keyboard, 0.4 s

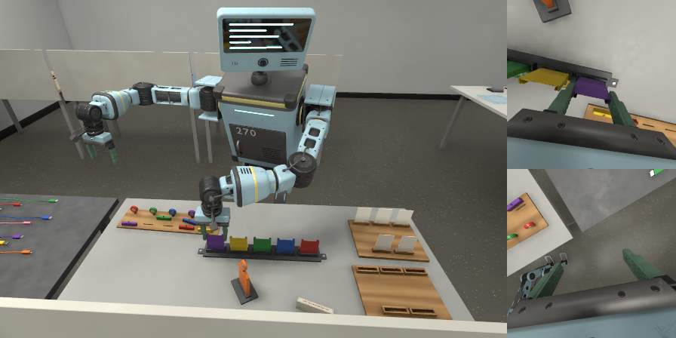R -649 618 1018, 0 100 0, -95 0 33, 110. L -131 732 672, 0 100 0, -100 0 5, 61. Base. Camera 816, 0 55 83, 100 -1 0

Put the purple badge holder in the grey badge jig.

L> f7 x4
